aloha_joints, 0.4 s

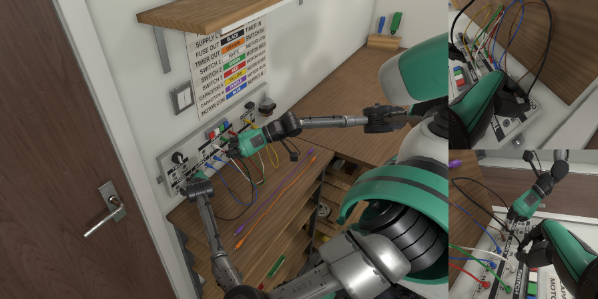R joints 51 31 -58 107 33 -38 -38, 564 44 192, 83 10 -55, -2 99 14, 1, tips 14 36 125, 16 58 126, 7 44 66, -10 42 58, -21 41 53. L joints 43 49 -44 96 59 -43 -85, 621 215 114, 82 19 -54, -1 95 32, 1, tips 14 -35 126, 16 -57 127, 7 -45 66, -10 -42 58, -21 -41 53. Torso joints 283. Base. Camera 26 596 831, 56 -54 -63, -74 -66 -9
[0.750, 0.854, -0.773, 1.675, 1.030, -0.758, -1.483, 0.01, 0.014, -0.035, 0.126, 0.016, -0.057, 0.127, 0.007, -0.045, 0.066, -0.010, -0.042, 0.058, -0.021, -0.041, 0.053, 0.888, 0.537, -1.009, 1.865, 0.583, -0.669, -0.672, 0.01, 0.014, 0.036, 0.125, 0.016, 0.058, 0.126, 0.007, 0.044, 0.066, -0.010, 0.042, 0.058, -0.021, 0.041, 0.053, 0.283, 0.000, 0.000, 0.000]

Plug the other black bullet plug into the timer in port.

[0.762, 0.842, -0.776, 1.656, 1.035, -0.761, -1.493, 0.00, 0.016, -0.049, 0.122, 0.018, -0.044, 0.123, 0.007, -0.045, 0.066, -0.010, -0.042, 0.058, -0.021, -0.041, 0.053, 0.888, 0.537, -1.009, 1.865, 0.583, -0.669, -0.672, 0.00, 0.016, 0.044, 0.123, 0.017, 0.051, 0.124, 0.007, 0.044, 0.066, -0.010, 0.042, 0.058, -0.021, 0.041, 0.053, 0.283, 0.000, 0.000, 0.000]
